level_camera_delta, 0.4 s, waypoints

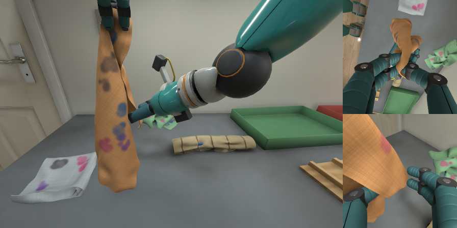R -78 148 309, -72 50 48, 56 0 83, 21, tips 0 -19 145, 12 20 147, -12 19 147. L -83 -36 252, 1 100 1, -35 -1 94, 0, tips 0 5 143, 12 -5 146, -12 -4 145. Base. Head 0 26. Camera 294, 0 44 90, 100 0 0

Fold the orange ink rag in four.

R498501496500502500486t500507500i500493500m500493500 L500500500t500486492i500515493m500512494 B500500500 E500500
